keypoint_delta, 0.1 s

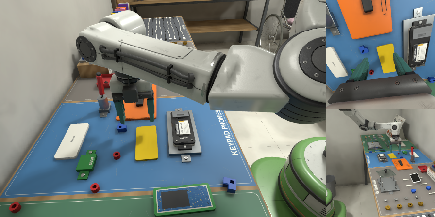R -85 342 415, 1 100 0, 100 -1 3, 69. Base. Camera 1208, -3 61 79, 100 4 0

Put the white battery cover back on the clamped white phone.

R447499486498500500498501500 B500500500
